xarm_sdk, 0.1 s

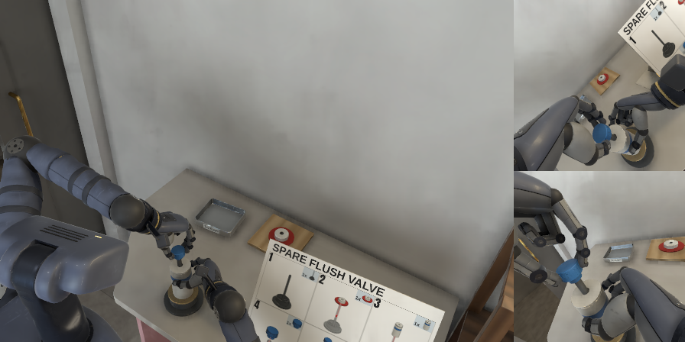R 413 84 114, -21 82 -53, 97 24 0, 32, tips 21 14 124, 15 78 125, 6 45 63, -10 43 56, -22 41 51. L 409 92 209, 0 0 -100, -97 23 0, 26, tips 15 -26 124, 24 -67 125, 7 -69 125, -10 -40 60, -21 -40 54. Base. Camera -128 -455 1078, 67 41 -63, 55 -84 4
right.set_servo_cartesian([413.2, 84.4, 113.8, 179.6, -58.1, 104.5])
right.set_gripper_position(281)
right.move_thumb(21.1, 14.4, 124.5)
right.move_index(14.9, 77.6, 125.3)
right.move_middle(6.2, 44.7, 63.0)
right.move_ring(-10.1, 43.2, 55.9)
right.move_little(-21.8, 41.4, 50.7)
left.set_servo_cartesian([408.6, 91.6, 209.2, -179.9, -0.1, -103.2])
left.set_gripper_position(232)
left.move_thumb(15.3, -26.5, 123.8)
left.move_index(24.2, -66.5, 125.3)
left.move_middle(6.5, -69.0, 124.9)
left.move_ring(-9.7, -39.9, 59.6)
left.move_little(-21.1, -40.0, 54.0)
base.move(0.0, 0.0, 0.0)

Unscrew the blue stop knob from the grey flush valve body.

right.set_servo_cartesian([413.7, 83.6, 111.4, 180.3, -57.9, 103.8])
right.set_gripper_position(145)
right.move_thumb(19.9, 46.3, 116.5)
right.move_index(18.4, 47.6, 117.3)
right.move_middle(6.2, 44.8, 63.0)
right.move_ring(-10.3, 43.5, 55.8)
right.move_little(-21.4, 41.4, 50.7)
left.set_servo_cartesian([409.0, 90.7, 209.1, -179.9, -0.1, -76.2])
left.set_gripper_position(102)
left.move_thumb(15.3, -35.5, 120.8)
left.move_index(23.3, -60.5, 123.4)
left.move_middle(5.7, -62.0, 122.9)
left.move_ring(-9.7, -40.9, 56.6)
left.move_little(-20.7, -40.1, 52.7)
